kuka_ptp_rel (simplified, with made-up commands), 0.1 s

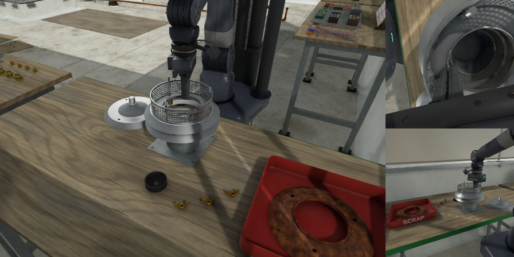R joints -16 8 101 1 70 -103, 380 93 142, 2 2 -100, 88 47 2, 2. Torso joints 424. Base. Camera 891 510 507, -64 -49 -60, -61 79 0

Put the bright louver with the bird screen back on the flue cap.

GRIP(13.7)
